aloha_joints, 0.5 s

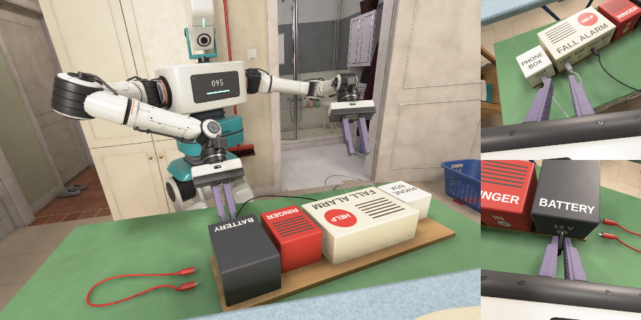R joints 100 43 -122 122 -136 76 113, 503 -232 53, 57 -21 -80, -35 -94 0, 11. L joints 65 57 -61 101 -97 56 -7, 590 192 154, 50 -49 -72, -71 -71 0, 32. Torso joints 314. Base. Camera 909 -471 410, -76 54 -36, 61 79 -9
[1.142, 0.996, -1.068, 1.759, -1.693, 0.975, -0.119, 0.25, 1.738, 0.748, -2.125, 2.135, -2.369, 1.324, 1.968, 0.09, 0.314, 0.000, 0.000, 0.000]

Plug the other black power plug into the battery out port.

[1.142, 0.993, -1.069, 1.755, -1.693, 0.976, -0.120, 0.25, 1.732, 0.753, -2.122, 2.082, -2.372, 1.291, 1.930, 0.00, 0.314, 0.000, 0.000, 0.000]
